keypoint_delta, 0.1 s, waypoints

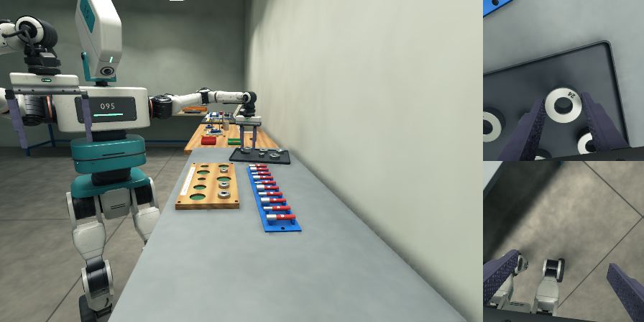R -483 141 632, 0 100 0, -81 0 -58, 128. L 41 301 1272, 1 100 0, -97 0 25, 51. Base. Camera 367, 1 29 96, 100 -2 0

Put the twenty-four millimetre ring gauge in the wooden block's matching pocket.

R501501500 L470490410509500498491500502
